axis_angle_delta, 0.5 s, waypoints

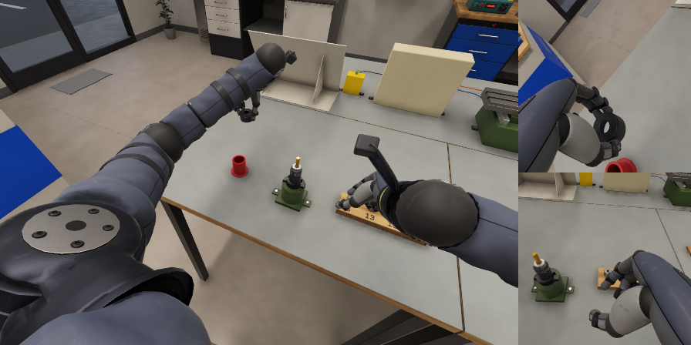R 456 92 1062, 0 50 -86, 100 -8 -5, 19, tips 15 23 124, 15 70 125, 7 43 74, -10 40 66, -21 39 60. L 592 482 1037, 1 1 -100, -10 -100 -1, 35, tips 15 -20 124, 24 -70 125, 6 -71 126, -10 -43 56, -22 -42 51. Base. Camera 113 50 1453, 53 43 -73, 62 -78 0

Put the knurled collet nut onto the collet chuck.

right position: 0.0 0.0 0.0; gripper: 1.9; thumb: 0.0 0.0 0.0; index: 0.0 0.0 0.0; middle: 0.0 0.0 0.0; ring: 0.0 0.1 0.0; little: 0.0 0.0 0.0
left position: -5.2 -17.9 2.6; rotation: -0.01 0.02 1.00 27.9; gripper: 2.1; thumb: 0.1 -2.2 -0.5; index: -0.1 0.9 -0.2; middle: 0.0 1.1 -0.4; ring: 0.0 0.0 0.0; little: 0.0 0.0 0.0
base: 0.0 0.0 0.0
